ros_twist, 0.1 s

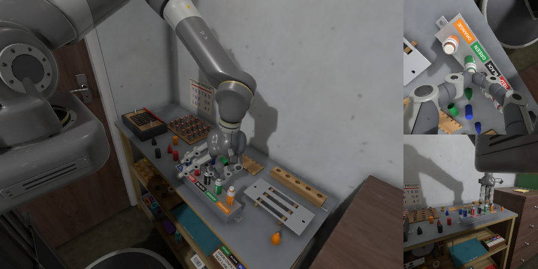R 440 -134 127, -5 5 -100, -74 67 7, 0, tips 0 -10 175, 30 126 155, 0 11 176, -30 126 155. Base. Camera 80 -430 584, 57 61 -55, 74 -67 2

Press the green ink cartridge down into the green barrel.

twist: {linear: {x: -0.006, y: 0.004, z: 0.018}, angular: {x: 0.00, y: 0.00, z: 0.00}}
gripper: {position: 0.000}
thumb: {thumb_x: 0.000, thumb_y: 0.000, thumb_z: 0.000}
index: {index_x: 0.000, index_y: 0.000, index_z: 0.000}
middle: {middle_x: 0.000, middle_y: 0.000, middle_z: 0.000}
ring: {ring_x: 0.000, ring_y: 0.000, ring_z: 0.000}
cmd_vel: {linear: {x: 0.000, y: 0.000}, angular: {z: 0.00}}
